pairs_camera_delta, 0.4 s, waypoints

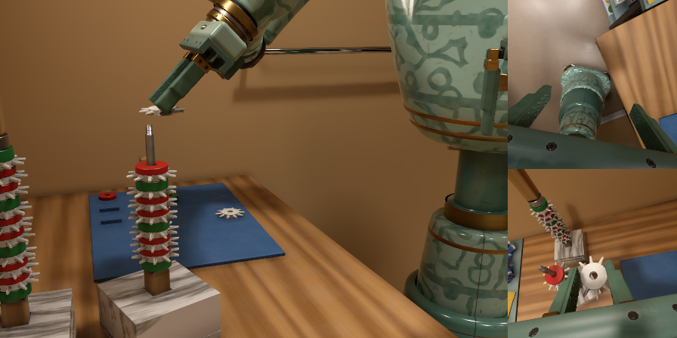R -120 -91 673, -66 75 -3, -34 -27 90, 35. L 325 -46 566, 0 96 28, -95 -9 29, 110. Base. Camera 393, 1 -96 -28

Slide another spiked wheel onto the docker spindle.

R: position x=+1 y=+5 z=-74 rotation rx=-0.4 ry=-0.4 rz=-0.2 grip=-35 | L: position x=+0 y=+0 z=+0 | base forward=+0 left=+0 turn_left=+0.0
